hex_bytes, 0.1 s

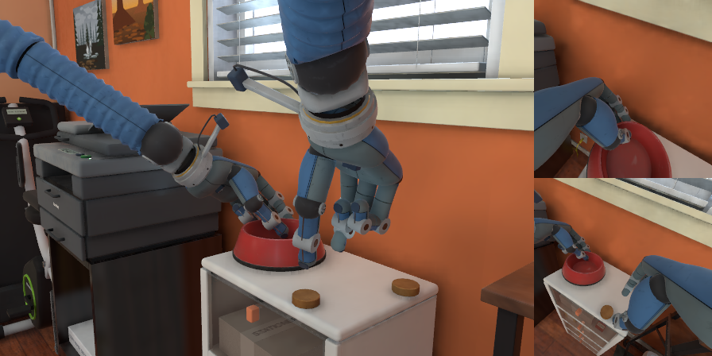R 88 232 671, -17 97 15, 65 0 76, 34, tips 27 33 198, 27 116 200, 11 70 120, -18 65 106. L 32 297 988, 68 71 -18, -19 -7 -98, 17, tips 26 -50 197, 42 -90 199, 11 -98 199, -18 -65 97. Camera 1169, 0 19 98, 100 0 0

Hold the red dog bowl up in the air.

800800800800800800C74800800800800800800800800800800800800800800800800800800FB880D7D97F38018107FE80080E7F2800800800
